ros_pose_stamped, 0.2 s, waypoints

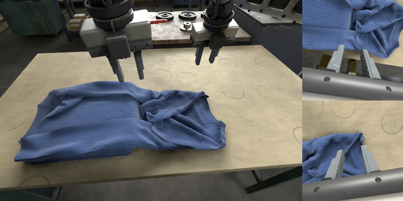R 536 -179 986, 16 -9 -98, 8 -99 10, 36. L 379 47 1049, 9 -10 -99, 11 -99 11, 35. Base. Head 0 49. Camera 118 0 1255, 66 0 -75, 0 -100 0
right_pose: {position: {x: 0.5362, y: -0.1792, z: 0.9864}, orientation: {x: 0.995, y: 0.043, z: 0.079, w: 0.047}}
right_gripper: {position: 0.0359}
left_pose: {position: {x: 0.3789, y: 0.0468, z: 1.0487}, orientation: {x: 0.996, y: 0.055, z: 0.043, w: 0.053}}
left_gripper: {position: 0.0354}
base: {forward: 0.0000, left: 0.0000, turn_left: 0.000}
head: {pan: 0.000, tilt: 0.850}

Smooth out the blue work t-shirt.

right_pose: {position: {x: 0.5360, y: -0.1674, z: 1.0001}, orientation: {x: 0.995, y: 0.042, z: 0.084, w: 0.039}}
left_pose: {position: {x: 0.3952, y: 0.0865, z: 1.0582}, orientation: {x: 0.996, y: 0.051, z: 0.053, w: 0.040}}
